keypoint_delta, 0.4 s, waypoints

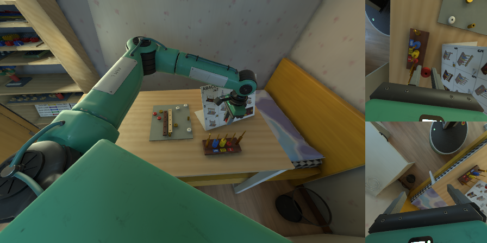R 517 194 21, 0 100 0, -89 0 45, 110. L 220 461 383, -1 100 1, -11 -1 99, 26. Base. Head 27 51. Camera 657, 0 78 63, 100 0 0

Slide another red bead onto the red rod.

R499500500501500501501500501 L536512458506500474499499526 B500500500 E499500
